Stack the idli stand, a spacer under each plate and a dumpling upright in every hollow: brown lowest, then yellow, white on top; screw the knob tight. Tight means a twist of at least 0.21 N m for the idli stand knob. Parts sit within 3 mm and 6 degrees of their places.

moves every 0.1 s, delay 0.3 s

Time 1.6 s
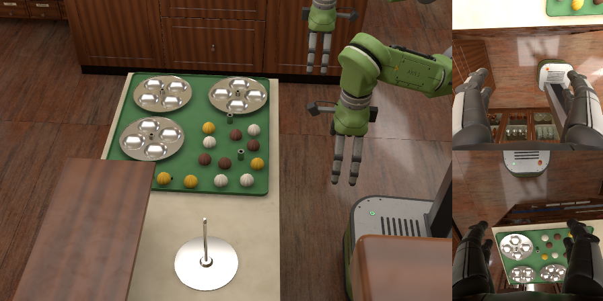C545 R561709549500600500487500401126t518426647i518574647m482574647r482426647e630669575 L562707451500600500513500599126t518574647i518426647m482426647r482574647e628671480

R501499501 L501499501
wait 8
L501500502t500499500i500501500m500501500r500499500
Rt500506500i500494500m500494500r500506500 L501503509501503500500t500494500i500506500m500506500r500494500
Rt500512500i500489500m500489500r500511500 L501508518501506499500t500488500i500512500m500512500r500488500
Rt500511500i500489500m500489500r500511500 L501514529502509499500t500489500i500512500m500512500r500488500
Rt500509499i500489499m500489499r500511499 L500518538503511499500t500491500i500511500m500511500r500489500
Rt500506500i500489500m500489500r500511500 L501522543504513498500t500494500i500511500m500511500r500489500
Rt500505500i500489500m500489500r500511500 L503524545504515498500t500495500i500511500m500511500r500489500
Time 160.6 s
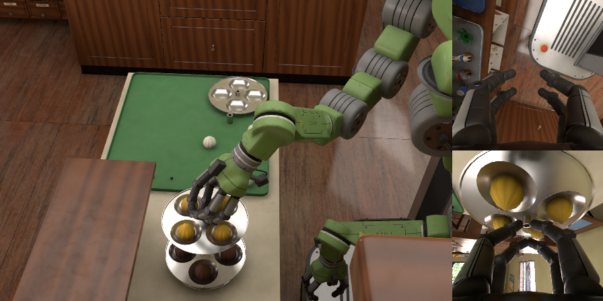C545 R484719421442579479534500406010t519486646i518512646m482506645r482495645e566706484 L566833442500600500598500521039t518527647i518473647m482473647r482527647e636740428

R502499501
hold
hold
R501504501
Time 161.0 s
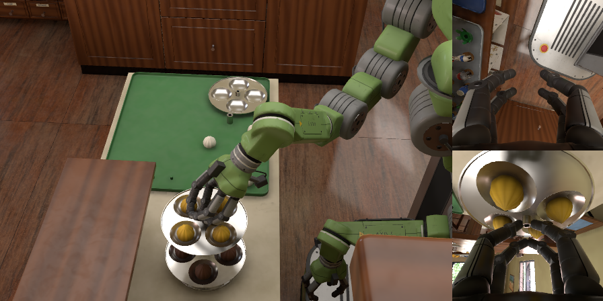C545 R484720421442579479534500406010t519486646i518512646m482506645r482495645e567707484 L566833442500600500598500521039t518527647i518473647m482473647r482527647e636740428

R501511501
R502518501
R502522501
R502524501
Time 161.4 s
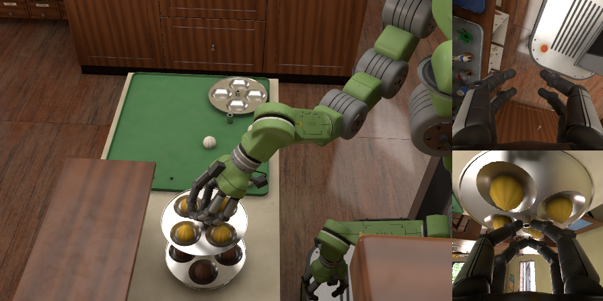C545 R484721421442579479534500406010t519486646i518512646m482506645r482495645e567707485 L566833442500600500598500521039t518527647i518473647m482473647r482527647e636740428

R501522501
R501516501
R502511501
R502507501
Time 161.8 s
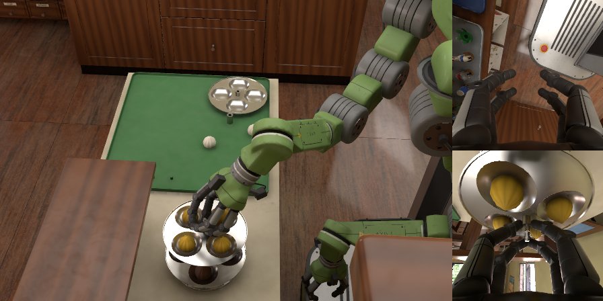C545 R484732421442579479534500406010t519486646i518512646m482506645r482495645e569713487 L566833442500600500598500521039t518527647i518473647m482473647r482527647e636740428

R501505501t500509496i501487495m500488495r500512495
R501502501t500503499i500496499m500496499r500504499
Rt500499500i500501500m500501500r500499500
hold
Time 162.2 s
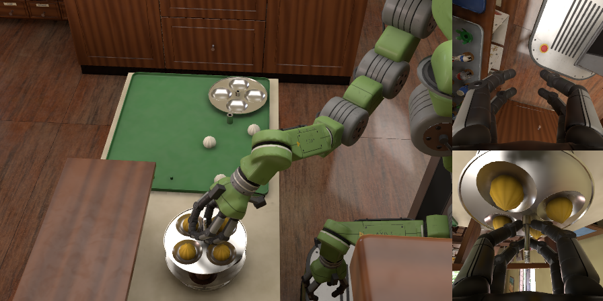C545 R484737421442579479534500406010t519486646i518512646m482506645r482495645e569715487 L566833442500600500598500521039t518527647i518473647m482473647r482527647e636740428

Rt500498499i500502499m500502499r500498499
Rt500498500m500502500r500498500
Rt500494500i500506500m500507500r500493500
Rt500494501i500506501m500511501r500488501
Rt500496501m500511501r500489501
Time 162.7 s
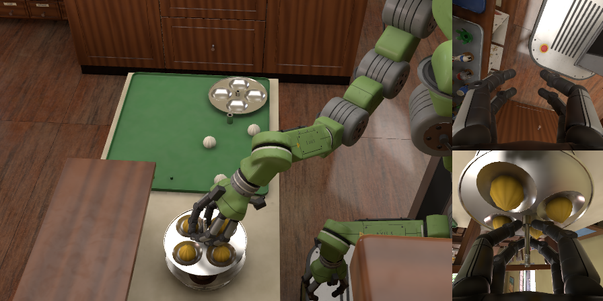C545 R484738421442579479534500406014t519484646i518514646m482508645r482493645e569715487 L566833442500600500598500521039t518527647i518473647m482473647r482527647e636740428

Rt500499500r500492501
hold
Ri500501500
Rm500501500
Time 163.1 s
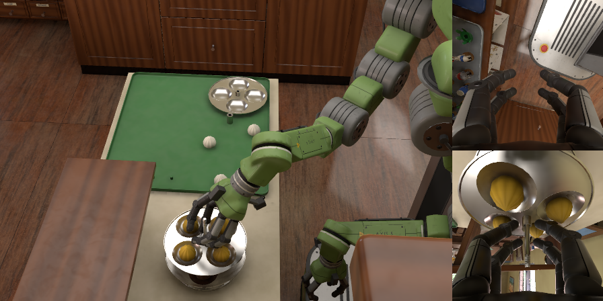C545 R484738421442579479534500406026t519478647i518520647m482518646r482482646e569715487 L566833442500600500598500521039t518527647i518473647m482473647r482527647e636740428

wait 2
R501490501t500498500i500502500m500502500r500497500
R501479501t500497500i500503500m500503500
R501467501t500493500i500507500m500507500r500492500
R501459501e494476494 Le500501500
R501455503m500505500
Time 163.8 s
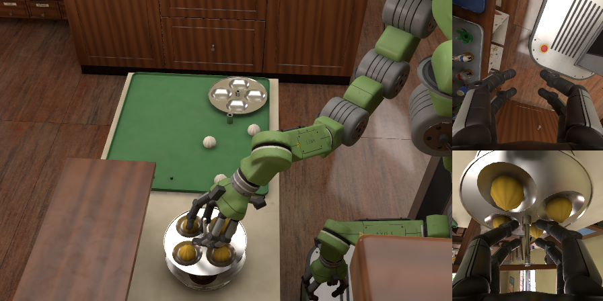C545 R484735421442579479534500406028t519478646i518522647m482522647r482478647e569714487 L566833442500600500598500521039t518527647i518473647m482473647r482527647e636740428

R503457507501501500500
R509469521500506499500
R515484535500511499500
R518500543500512499500
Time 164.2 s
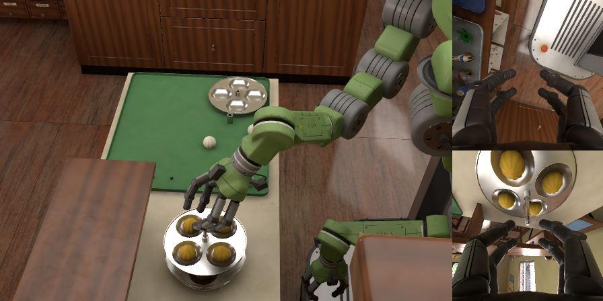C545 R484720422442579479534500406040t519472646i518527647m482527647r482472647e567706485 L567833442500600500598500521039t518527647i518473647m482473647r482527647e636740428

R519511545500512499500
R517519543501514499500
R516523539501515498500
R516527538501517498500
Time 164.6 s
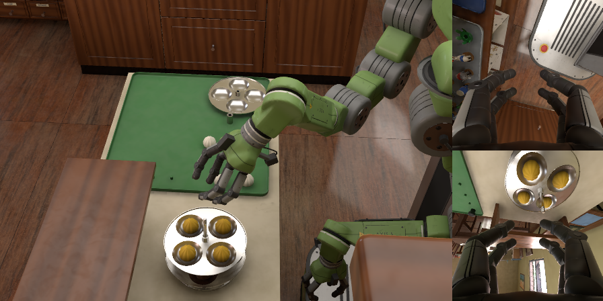C545 R489712435440579486522499402041t519472646i518528647m482529647r482471647e570707489 L566833442500600500598500521039t518527647i518473647m482473647r482527647e636740428

R515528538501518499500
R515530539501517499500
R516531539500517498500
R516532539500516498500
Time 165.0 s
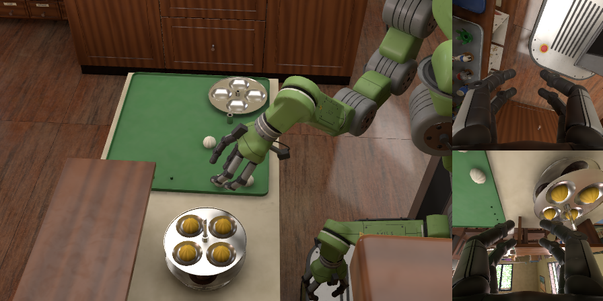C545 R497723455440580501497499400041t519472646i518528647m482529647r482471647e579719500 L566833442500600500598500521039t518527647i518473647m482473647r482527647e636740428

R515532538501516498500
R515531536501515499500
R513527533501513499500
R509520524501510499500
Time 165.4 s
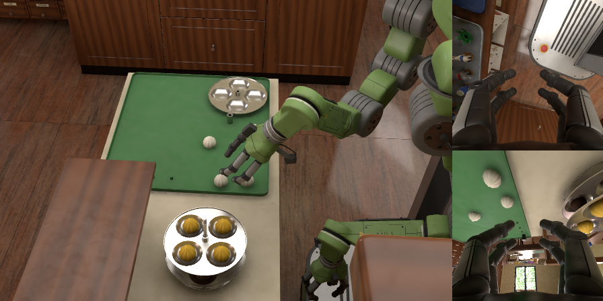C545 R504736472444581514474499404041t519472646i518528647m482529647r482471647e587728509 L567833442500600500598500521039t518527647i518473647m482473647r482527647e636740428

R506512514500506499500
R504506508500503499500
R502503505
R501502503501501500500
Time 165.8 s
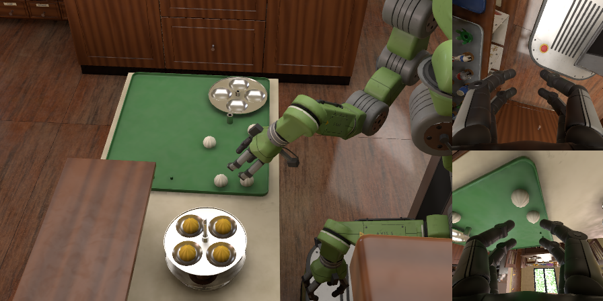C545 R509746483447582524458499409041t519472646i518528647m482529647r482471647e591732514 L567833442500600500598500521039t518527647i518473647m482473647r482527647e636740428

R501502502
R501500501500501500500
R501500501
hold
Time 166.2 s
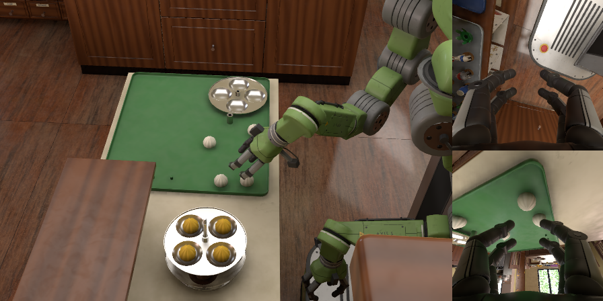C545 R509748485449582525456500410041t519472646i518528647m482529647r482471647e592733515 L567833442500600500598500521039t518527647i518473647m482473647r482527647e636740428

hold
hold
hold
hold
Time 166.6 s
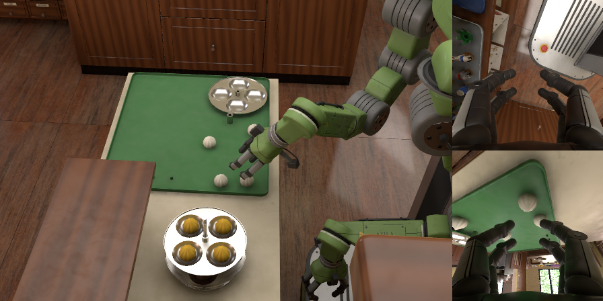C545 R509748486449582526455500411041t519472646i518528647m482529647r482471647e592733515 L567833442500600500598500521039t518527647i518473647m482473647r482527647e636740428

R500500500
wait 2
R501507500
R502514500
R502517500
R501517500
R501516500
R501513500
